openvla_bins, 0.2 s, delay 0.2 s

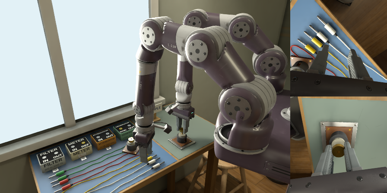R 180 157 1066, 3 91 42, -72 -27 64, 27. L 4 238 893, 4 91 42, -34 41 -85, 44. Camera 675, -3 -91 -42

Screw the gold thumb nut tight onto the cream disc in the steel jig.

128 128 128 128 128 128 44 128 128 128 128 128 128 118
